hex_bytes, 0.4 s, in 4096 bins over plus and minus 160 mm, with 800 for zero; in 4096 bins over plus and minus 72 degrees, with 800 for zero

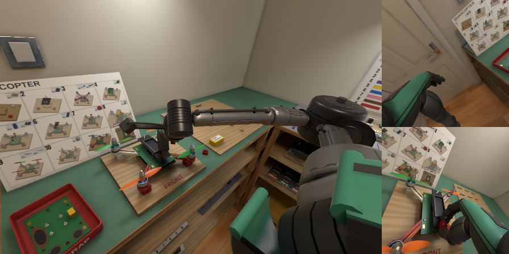R -53 339 387, -3 100 7, -24 -8 97, 16, tips 14 31 124, 24 62 125, 7 62 125, -10 42 56, -22 42 51. L -464 217 -37, -1 100 1, 71 1 -71, 96, tips 15 12 123, 21 -106 124, 4 -106 125, -13 -107 122, -28 -104 102. Base. Head -46 26. Camera 1304, 5 52 85, 100 -10 0

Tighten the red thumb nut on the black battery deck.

8038048027F7796CFEFC980E8017FE80080080080080080080380F7F3800800800800800800800800800000800800800800800800800800800800800800800800800800800800800800
